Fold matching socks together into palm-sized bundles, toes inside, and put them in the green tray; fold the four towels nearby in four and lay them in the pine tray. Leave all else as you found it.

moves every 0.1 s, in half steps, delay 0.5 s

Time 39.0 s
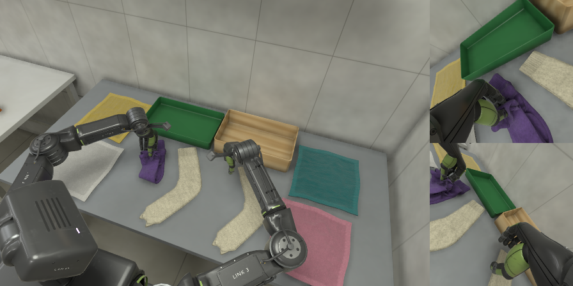C548 R522716414500600500483500598046t515516625i521577625m504578625r487578622l473580609e551680318 L444732441496594467490467406002t513463625i522447625m505445626r488451622l473451609e374684399

hold
hold
hold
hold
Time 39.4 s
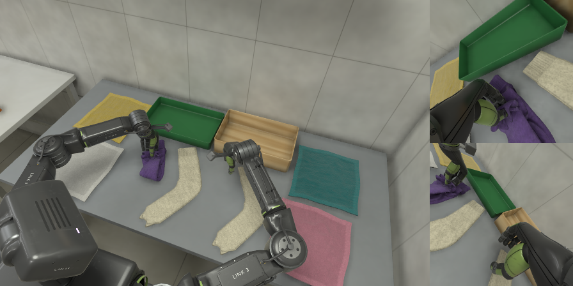C548 R522716414500600500483500598046t515516625i521577625m504578625r487578622l473580609e551680318 L444737445498595469493469405002t513463625i522447625m505445626r488451622l473451609e375686399

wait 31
L498498501504500499500
L499496504506500500500t506471486i498513494m500507496r499498500l499496501
L499496504506500500500t503491496i498498499m499496499r499489501l498488501
L499494504506500500500t502512500i499488500m500486500r500480500l499480501
L497496505508500500500t502517500i499482500m500488499r500479499l500482500
L499496504508500498500t502520500i499482499m500486499r501486499l501486499
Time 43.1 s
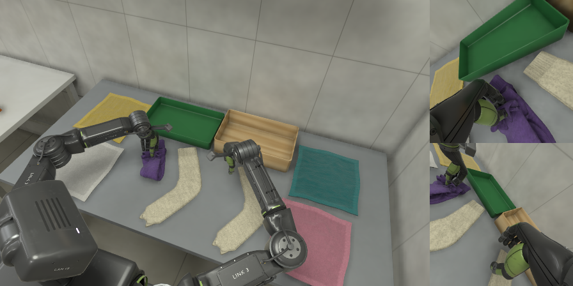C548 R522716414500600500483500598046t515516625i521577625m504578625r487578622l473580609e551680318 L444737445498595470493469405002t513463625i522447625m505445626r488451622l473451609e375686399

L499496504506500498500t501511500i499489500m500493500r500493499l501493499
L499494504506500500500t500503500i500497500l501495499
L499494504508500500500t500499500r500499500
L499496502506500498500t500498500
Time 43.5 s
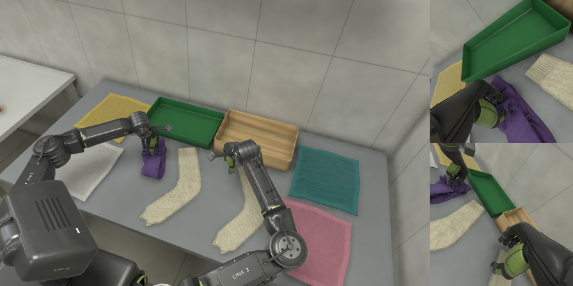C548 R522716414500600500483500598046t515516625i521577625m504578625r487578622l473580609e551680318 L444737447498597474493474404013t514466624i521440625m504437626r487437622l471436610e375686399

L496496501504500499500
L498498501
hold
hold
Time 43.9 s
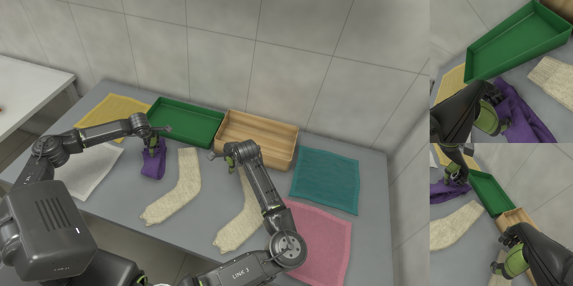C548 R522716414500600500483500598046t515516625i521577625m504578625r487578622l473580609e551680318 L445736448498598480493479402039t515481624i521426625m504427625r487427621l472426609e374686399

L497484497502500499500t500506500i500494500m500494500r500494500l500494500
L496468495506502498500t500513500i500487500m500487500r500487500l500487500
L496454493510504499500
L496450487512506499500
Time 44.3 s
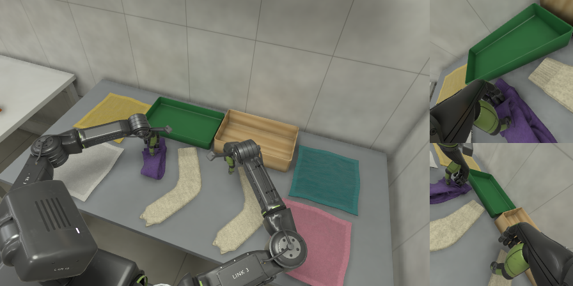C548 R522716414500600500483500598046t515516625i521577625m504578625r487578622l473580609e551680318 L445736449499598482493482402037t515479624i521427625m504427625r487427621l472425609e373686399

L495456468512510499500
L490466449514512498500
L488478437512512499500
L487486433510510497500
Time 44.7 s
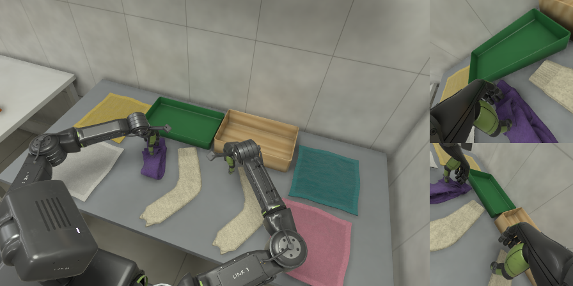C548 R522716414500600500483500598046t515516625i521577625m504578625r487578622l473580609e551680318 L445732448499599485492485402053t515487624i521419625m504419626r487418622l472416609e372684399

L490494434506510498500
L491500440504508499500
L493506446502506499500
L493512452498506501500
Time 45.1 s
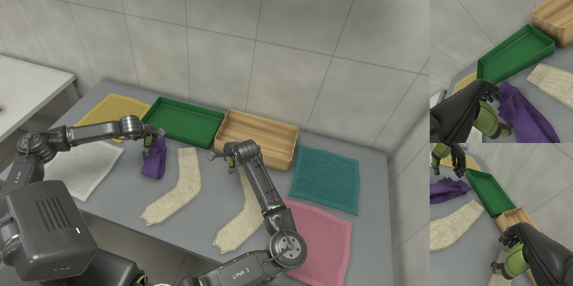C548 R522716414500600500483500598046t515516625i521577625m504578625r487578622l473580609e551680318 L443723441499600496484496401063t515492624i521414625m504414625r487414621l472412609e366680399

L493514460498506501500
L495512466
L496506478500502500500
hold
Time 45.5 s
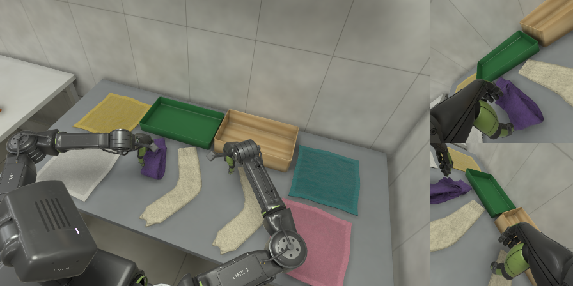C548 R522716414500600500483500598046t515516625i521577625m504578625r487578622l473580609e551680318 L441723427500600501478501403063t515492624i521414625m504414625r487414621l472412609e359679398

hold
hold
L502492520500494500500t500487500i500512500m500512500r500512500l500513500
L504486543500488500500
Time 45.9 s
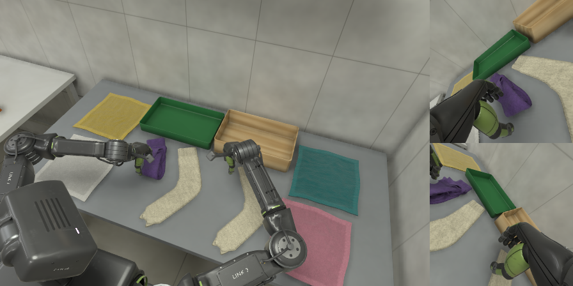C548 R522716414500600500483500598046t515516625i521577625m504578625r487578622l473580609e551680318 L440726419500600500474500403063t515492624i521414625m504414625r487414621l472412609e356681397

L506482557500486500500t500488500i500512500m500512500r500512500l500511500
L505484563500484500500t500492500l500504500
L505488567500482500500t500498500i500505500m500505500r500505500l500504500
L505492569502480499500t500498500
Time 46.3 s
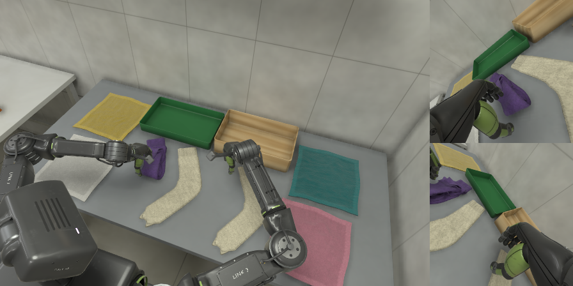C548 R522716414500600500483500598046t515516625i521577625m504578625r487578622l473580609e551680318 L440726420500600500474500403062t515492624i521415625m504415625r487414621l472412609e356681397

L505498569502482499500t500498500
L504504572502484499500t501489498i499506499m500503499
L503508570502484499500t500497500i500502500m500502500
L503512568502484499500t500501500i500499500m499500500
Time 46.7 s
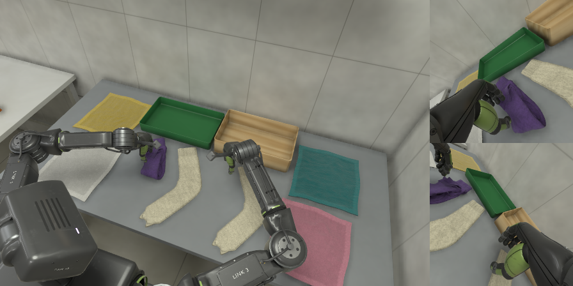C548 R522716414500600500483500598046t515516625i521577625m504578625r487578622l473580609e551680318 L442723433500600500486500401035t515478624i521428625m504428626r487428622l472426609e361680398

L502518560502484499500m500499500
L500526550502484499500i500498500
L499536534502490499500
L496544516
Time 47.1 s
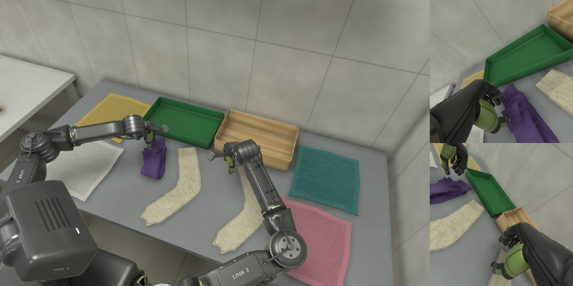C548 R522716414500600500483500598046t515516625i521577625m504578625r487578622l473580609e551680318 L443723449500600500499500400025t516472624i521433625m504432625r487430622l472428609e368679399

L495542505
L496538501
L498532499
L499526498
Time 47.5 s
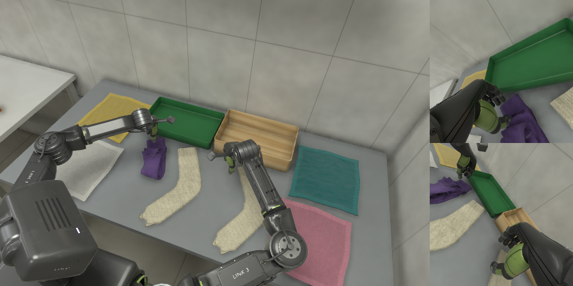C548 R522716414500600500483500599046t515516625i521577625m504578625r487578622l473580609e551680318 L444728461500600500511500401029t515475624i521431625m504431625r487430622l472428609e378682399

L499520498
L499514498
L497510497
hold
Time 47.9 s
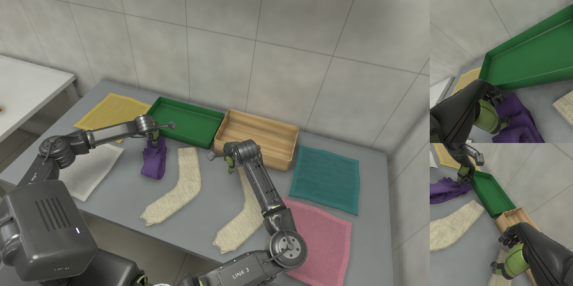C548 R522716414500600500483500598046t515516625i521577625m504578625r487578622l473580609e551680318 L444738463500600500512500401029t515475624i521431625m504431625r487430622l472428609e379686399

hold
Lt501501501
L498508499498498501500
L498508499492498500500
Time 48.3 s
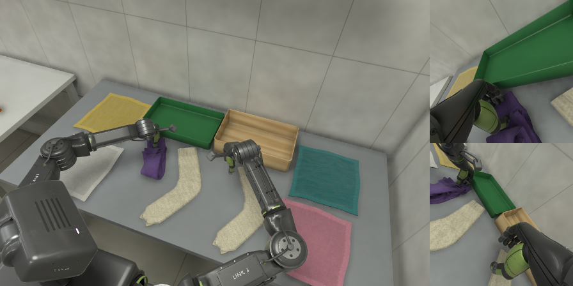C548 R522716413500600500483500599046t515516625i521577625m504578625r487578622l473580609e551680318 L444741463500600500512500401029t514475624i521431625m504431625r487430622l472428609e380688399

L497508497487500499500
L497506497491500498500
hold
Lt502502501
R498496499
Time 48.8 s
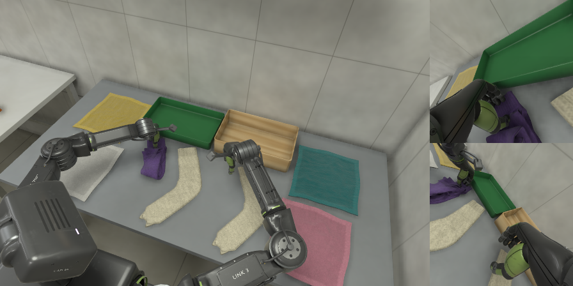C548 R522716413500600500483500598046t515516625i521577625m504578625r487578622l473580609e551680318 L444741463500600499512499401029t514475624i521431625m504431625r487430622l472428609e380688399

Lt501495500i500504500m500504500r500505500l500505500
Lt500494500
Lm500504500r500505500l500505500
L497506497t500494499i500504500m500504500r500505500l500505500
Lt501493499m500504500r500505500l500505500
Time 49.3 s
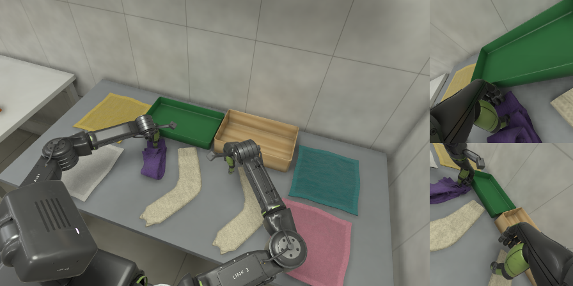C548 R522716414500600500483500598046t515516625i521577625m504578625r487578622l473580609e551680318 L444741463501600494512494401028t515475625i521431625m504431625r487430622l472428609e381688399

Li500504500m500504500r500505500l500505500
Lt501495500i500504500m500504500r500505500l500505500
Lt501495500i500504500m500504500r500505500l500505500
Li500504500m500504500r500505500l501505500
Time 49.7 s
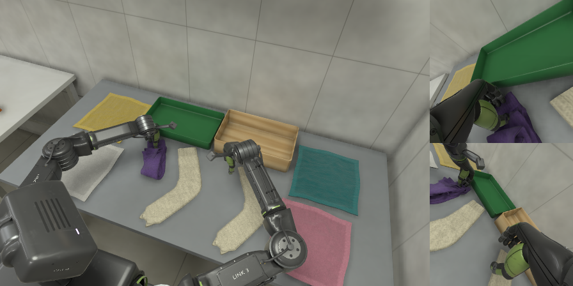C548 R522716413500600500483500599046t515516625i521577625m504578625r487578622l473580609e551680318 L444741462501600494512494401021t514471625i521435625m504435625r487436622l472433609e381688399

Lt501494499i500504500m500504500r500505500l501506500
Lt501493499i500504500m500504500r500505500l500505500
Li500504500m500505500r500505500l500505500
Lt500499500i500505500m500505500r500506500l500505500
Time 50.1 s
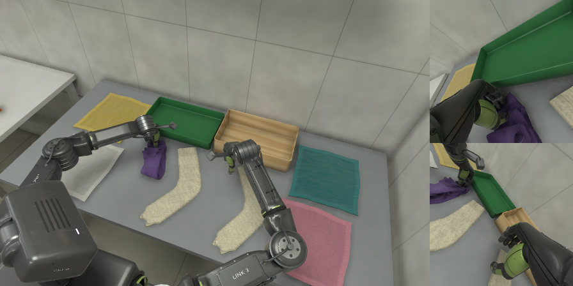C548 R522716414500600500483500599046t515516625i521577625m504578625r487578622l473580609e551680318 L445741462501600494512493401012t514467625i521440625m504440625r487442622l472440609e381688399

Li500505500m500505500
Li500506500m500505500
Li500506499m500506500
Lt501492498i500504499m500502499
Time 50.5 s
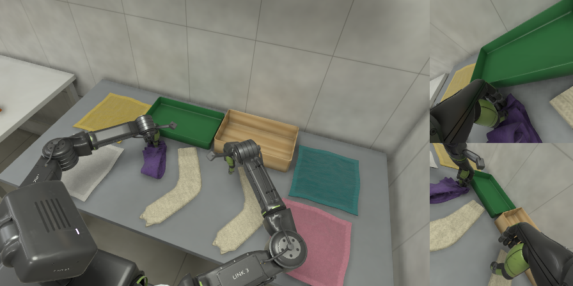C548 R522716414500600500483500598046t515516625i521577625m504578625r487578622l473580609e551680318 L444741462501600493512493401004t515463625i521444625m504445625r487448622l472446609e381688399

Lt502479493i499510496m500505497
Lt504467485i498516492m501508494
Lt505463482i498518491m501510494
Lm501510494
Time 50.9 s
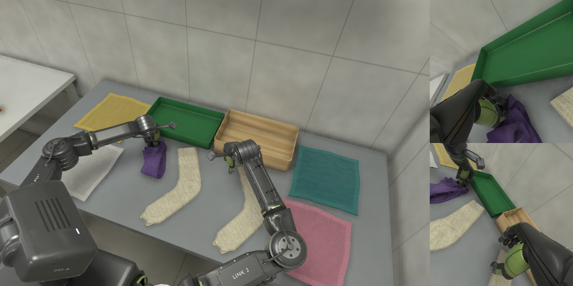C548 R522716414500600500483500598046t515516625i521577625m504578625r487578622l473580609e551680318 L444741462501600494512494401001t514464625i521448626m504449626r487453622l472451609e381688399

hold
Lm502510495
hold
hold
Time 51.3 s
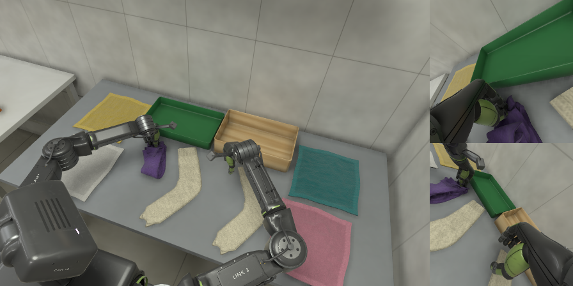C548 R522716414500600500483500598046t515516625i521577625m504578625r487578622l473580609e551680318 L444741462501600494512494401000t514461624i521450626m504450625r487453622l472451609e381688399

hold
hold
hold
hold
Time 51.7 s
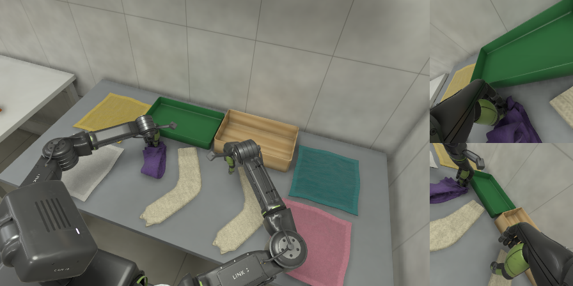C548 R522716414500600500483500599046t515516625i521577625m504578625r487578622l473580609e551680318 L445741462501600494512494401000t513460624i520449626m503451625r487453622l472451609e381688399

L497494497
L496482495502502501500
L498470492506502500500
L497460490508502500500
L499456488509502502500
L500458485509502502500
L499460482511502501500
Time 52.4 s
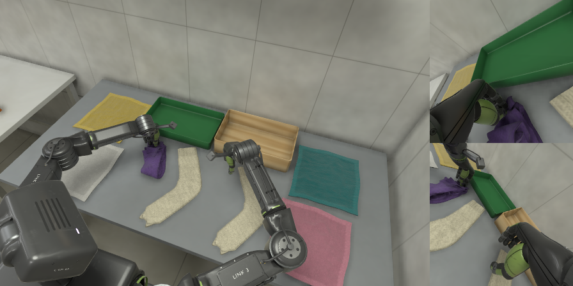C548 R522716414500600500483500598046t515516625i521577625m504578625r487578622l473580609e551680318 L444740462501600494512494401000t514459624i520449626m504450626r487453622l472451609e381688399

L497464476513502501500
L500466471515504500500
L499470467515504502500
L498474465515502502500
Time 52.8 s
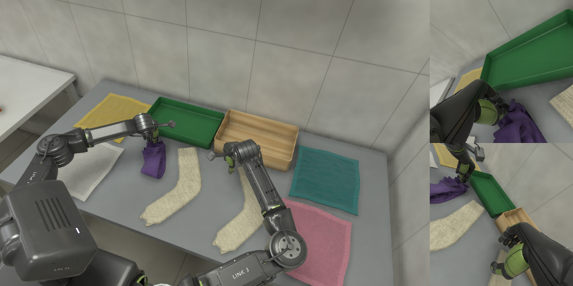C548 R522716414500600500483500598046t515516625i521577625m504578625r487578622l473580609e551679318 L445732460500600500510500401000t514459624i520449626m504450626r487453622l472451609e378684399

L498478470511502501500
L499486482506502500500
L498494492
hold
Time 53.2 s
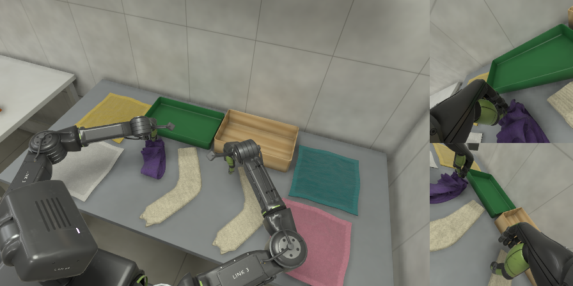C548 R522716414500600500483500598046t515516625i521577625m504578625r487578622l473580609e551679318 L445725455499599510508510401000t514459624i520449626m504450626r487453622l472451609e374681399

hold
hold
hold
hold
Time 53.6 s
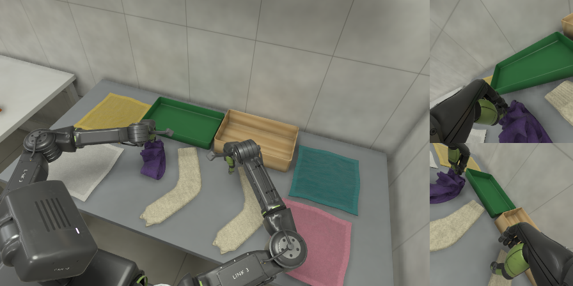C548 R522716414500600500483500598046t515516625i521577625m504578625r487578622l473580609e551680318 L445721451499598518507518402000t514459624i520449626m504450626r487453622l472451609e371678399

L499496496
L499492482504502501500
L498486465510504499500
L496486457513506501500
L497490453513508501500
L497496453513508501500
L498498455513506501500
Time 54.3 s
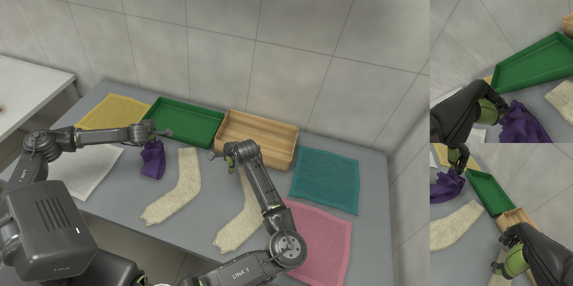C548 R522716414500600500483500598046t515516625i521577625m504578625r487578622l473580609e551680318 L445721450499598518506518402000t514459624i520449626m504450626r487453622l472451609e371678399

L498504455510508499500
L498510455510510499500
L496516457510510499500
L495520460510510499500
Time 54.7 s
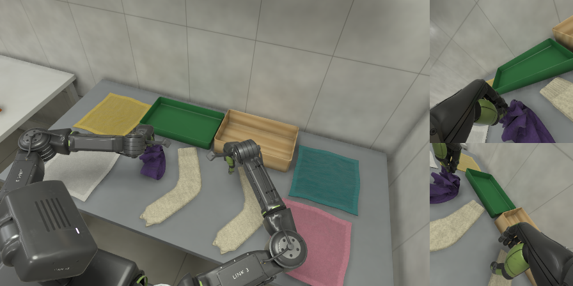C548 R522716414500600500483500598046t515516625i521577625m504578625r487578622l473580609e551680318 L445719441500596527501527404000t514459624i520449626m504450626r487453622l472451609e368677399

L493524462508510500500
L496526466506508500500
L496530472504506499500
L496530478502504499500
